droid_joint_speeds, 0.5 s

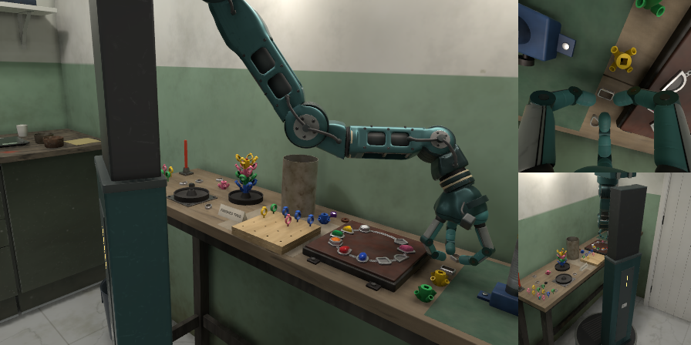R joints 35 28 63 -29 -62 -131, 470 -326 880, 0 0 -100, -24 97 0, 29, tips 0 -23 136, 20 11 137, -20 11 137. Torso joints 791. Base. Camera -209 -783 1254, 43 86 -27, 90 -44 3

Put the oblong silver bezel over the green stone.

[0.01, 0.03, -0.20, -0.04, 0.15, 0.09, 0.80, 0.000, 0.000, 0.000, 0.000, 0.000, 0.000, 0.000, 0.000, 0.000, 0.000, 0.000, 0.000, 0.000]
